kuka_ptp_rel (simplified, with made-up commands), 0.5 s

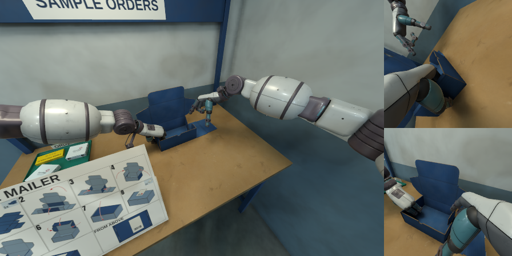R joints 110 37 -84 87 102 -50 11, 806 -3 156, -28 33 -90, 77 64 0, 86, tips 22 -14 152, 22 130 153, 8 55 94. L joints 127 58 -122 109 68 -26 -6, 738 235 26, 31 15 -94, -45 89 0, 3, tips 22 -49 152, 30 -73 154, 6 -71 153. Torso joints 424. Base. Head 3 40. Camera 225 4 567, 76 4 -64, 5 -100 0

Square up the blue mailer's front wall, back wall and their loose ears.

R: PTP_REL {A1 -1.92, A2 -3.37, A3 1.86, A4 -2.59, A5 2.92, A6 0.06, A7 -13.10}
R: GRIP(65.7)
R: SET_thumb({thumb_x 0.3, thumb_y 16.9, thumb_z 1.5})
R: SET_index({index_x -0.5, index_y -10.4, index_z 2.0})
L: PTP_REL {A1 -0.16, A2 -0.09, A3 -0.02, A4 -0.10, A5 -0.10, A6 0.07, A7 0.08}
L: GRIP(0.0)
SET_torso({t1 0.9})
